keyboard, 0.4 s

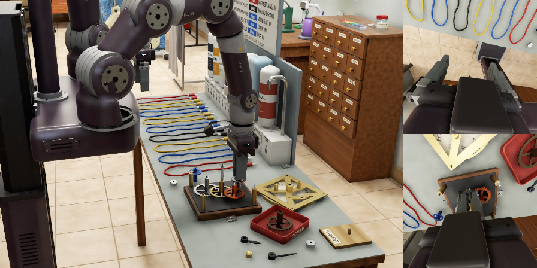R 110 626 1238, -1 100 -1, 25 0 -97, 11. L -196 476 1610, 0 100 -1, 29 -1 -96, 94. Base. Camera 711, 0 38 93, 100 -1 0

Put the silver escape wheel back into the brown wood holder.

R> f18 x11
